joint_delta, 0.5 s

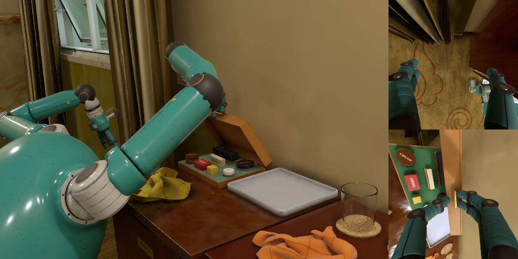R joints 156 39 -79 81 89 -93 74, 590 47 202, 53 1 -85, 85 2 53, 13, tips 0 -15 145, 12 15 147, -12 15 147. L joints 146 141 -88 139 -79 88 -60, 358 421 42, 33 0 -94, 1 -100 0, 126, tips 0 75 145, 12 -74 147, -12 -74 147. Torso joints 241. Base. Camera -139 -1131 520, 46 85 -26, 87 -50 -7

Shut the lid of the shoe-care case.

R498525498616449508588499t500500500i500500500m500500499 L500500501500500501500500 B500500500
